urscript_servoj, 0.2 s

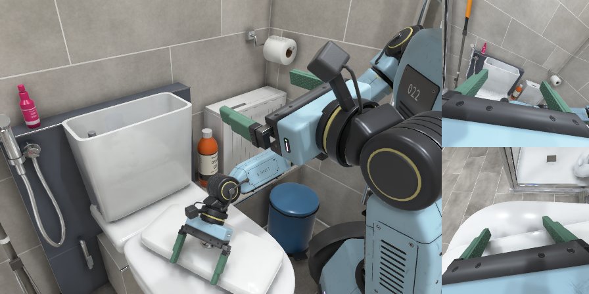R joints 39 -3 -47 51 -130 46 -37, 539 97 46, 30 61 -74, 90 -44 0, 110. L joints 33 25 17 134 -97 83 8, 403 201 544, 59 -80 -7, -77 -59 23, 110. Torso joints 58. Camera 427 610 710, 8 -85 -52, -100 -9 0
servoj([0.6851, -0.0575, -0.8219, 0.8977, -2.2638, 0.8073, -0.6457]) # right
rq_move(0) # right
servoj([0.5789, 0.4326, 0.3049, 2.3412, -1.6972, 1.4560, 0.1458]) # left
rq_move(0) # left
set_torso([0.058])

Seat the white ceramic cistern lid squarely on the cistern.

servoj([0.6064, 0.0591, -0.8112, 1.0866, -2.2863, 0.8635, -0.5950]) # right
servoj([0.5800, 0.4326, 0.3028, 2.3410, -1.6992, 1.4559, 0.1468]) # left
